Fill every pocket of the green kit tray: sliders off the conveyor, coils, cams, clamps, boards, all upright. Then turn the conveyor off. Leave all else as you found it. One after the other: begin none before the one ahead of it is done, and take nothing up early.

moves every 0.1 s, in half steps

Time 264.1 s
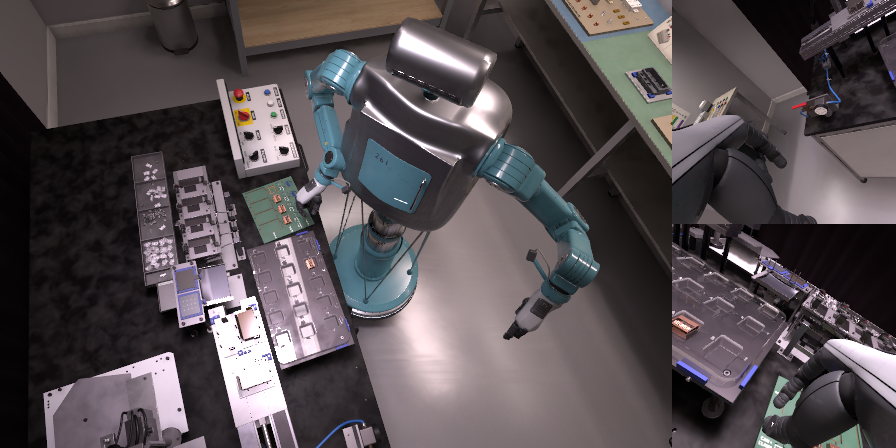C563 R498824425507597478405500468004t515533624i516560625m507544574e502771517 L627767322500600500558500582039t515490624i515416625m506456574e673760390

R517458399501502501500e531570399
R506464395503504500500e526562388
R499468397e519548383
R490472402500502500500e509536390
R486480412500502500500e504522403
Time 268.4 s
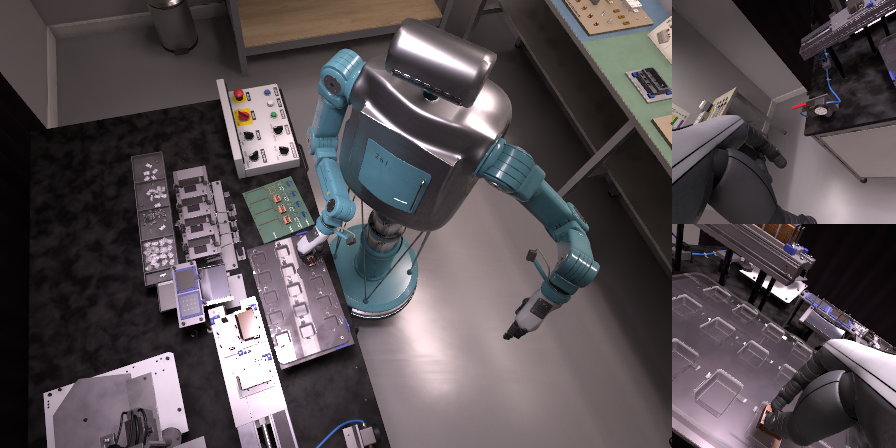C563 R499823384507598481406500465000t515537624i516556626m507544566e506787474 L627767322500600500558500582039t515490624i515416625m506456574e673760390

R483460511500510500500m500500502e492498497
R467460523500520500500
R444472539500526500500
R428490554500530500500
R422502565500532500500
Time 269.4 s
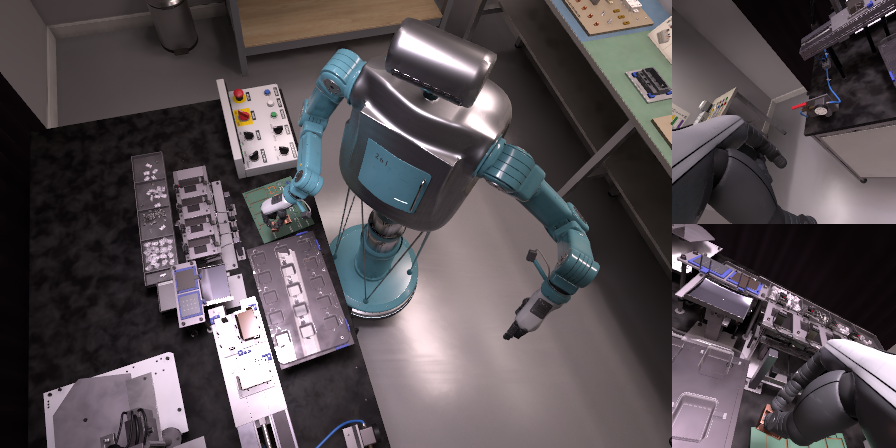C563 R468820415499598479400500505000t515537624i517556626m507544568e498782494 L627767322499600500558500582039t515490624i515416625m506456574e673760390

R457526592501504501500e486458593
R466528595501498501500e486446596
R476532597501492501500e487434600
R483534598500486500500
R488536599500480500500
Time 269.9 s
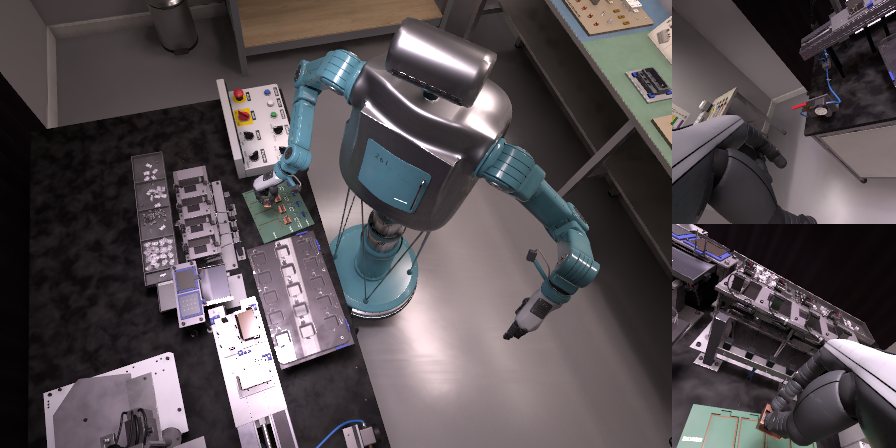C563 R461827438500598479400500500000t515537624i517556626m507544568e494767520 L627767322499600500558501582039t515490624i515416625m506456574e673760390

R496538597500474500500
R503542596500470500500
R504544592500468500500t500505498i500495498e497426549
R507546581500468500500t501506498m500500499e503448533
R508548564500470500500i501494498m500500498e512474519
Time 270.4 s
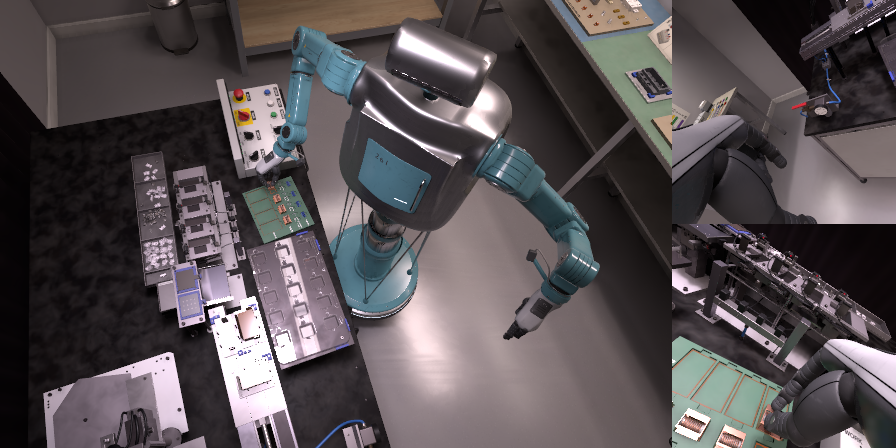C563 R461839462506598480404500473000t515537624i516556626m507544568e493747535 L627767322499600500558500582039t515490624i515416625m506456574e673760390

R506544541500478500500e514498506
R505538520500488500500e511512498
R503522506500494500500
Rt501504499i500496499
Rm500500501
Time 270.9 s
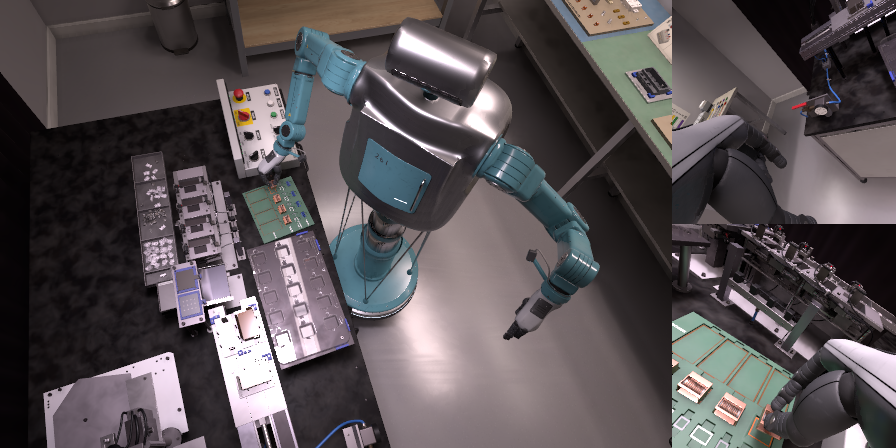C563 R462846468508598481408500462000t515537624i516556626m507544566e495747535 L627767322500600500558500582039t515490624i515416625m506456574e673760390

R500500500
R500502500
R499510501497504500500
R496518501494506497500
R496520501494506497500
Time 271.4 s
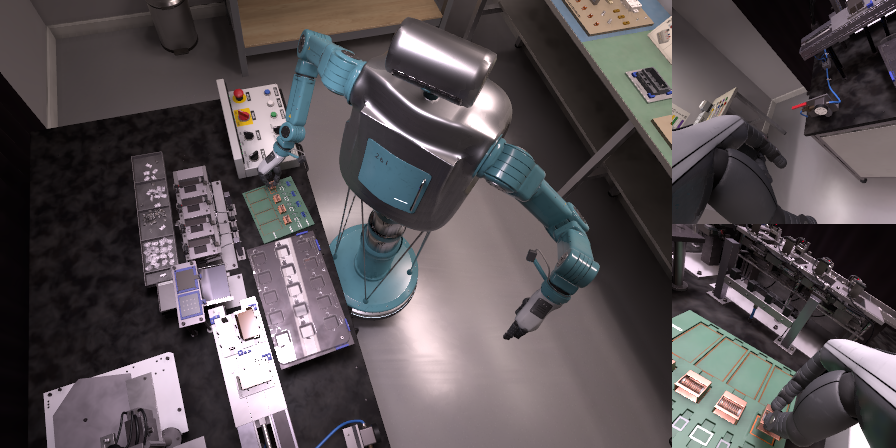C563 R461849468509597478407500464000t515537624i516556626m507544567e497750535 L627767322500600500558500582039t515490624i515416625m506456574e673760390

R499520501496504498500
R500516500497502500500
R500512500
R500510500
R500510500
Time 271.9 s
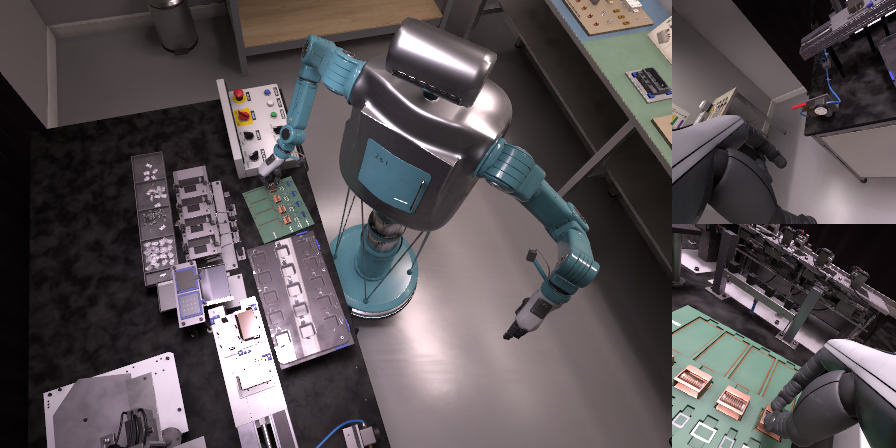C563 R461853468508597476406500465000t515537624i516556626m507544567e500753533 L627767322500600500558500582039t515490624i515416625m506456574e673760390

R500506500
hold
hold
Rt500503499i500497499m500500502
Rt500499499i500502499m500499503
R500496500t500494500i499507500m499500505
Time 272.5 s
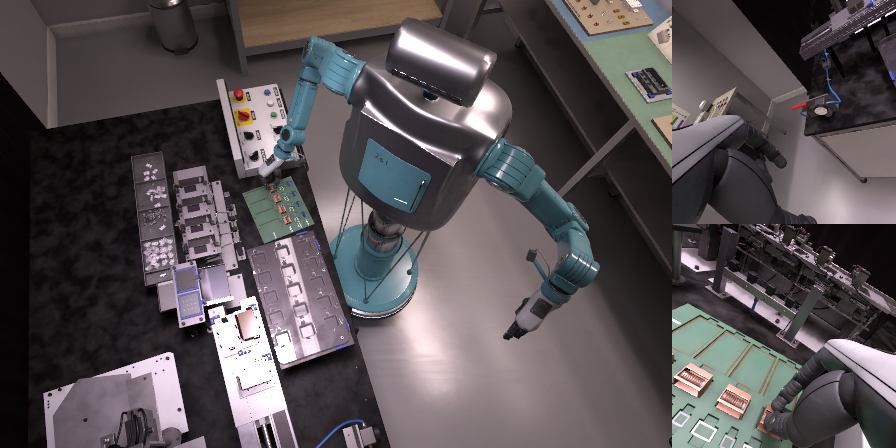C563 R461853468508597476406500465000t515536624i516556625m507543569e501754533 L627767322500600500558500582039t515490624i515416625m506456574e673760390

R500490500t500493500i499508500m499500505
R500482500i499507500m500500504
R499476501m500500502
R495466510
R492460521
